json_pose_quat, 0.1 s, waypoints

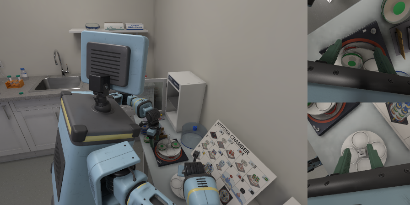R 395 -239 112, 37 45 -81, 76 -65 -2, 38. L 399 81 76, 4 -8 -100, 85 53 -1, 74. Base. Camera -72 -628 850, 47 74 -49, 85 -53 2
{"right": {"position": [0.395, -0.239, 0.112], "rotation": [0.136, -0.867, -0.394, -0.273], "gripper": 0.038}, "left": {"position": [0.399, 0.081, 0.076], "rotation": [0.039, 0.482, 0.875, -0.025], "gripper": 0.074}, "base": [0.000, 0.000, 0.000]}

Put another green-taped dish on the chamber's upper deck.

{"right": {"position": [0.395, -0.239, 0.111]}, "left": {"position": [0.396, 0.147, 0.069], "rotation": [0.028, 0.489, 0.872, -0.022]}, "base": [0.000, -0.001, 0.000]}
